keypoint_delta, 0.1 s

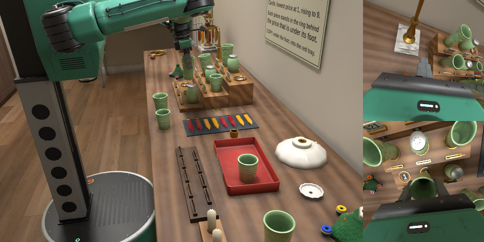R 7 396 1331, 15 99 5, 12 4 -99, 56. L 36 369 1602, 69 70 -16, 5 -27 -96, 0. Base. Camera 1313, -3 46 89, 100 6 0

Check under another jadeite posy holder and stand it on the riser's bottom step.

R496531500506502483503498503 L500500500500499496500501504 B500500500
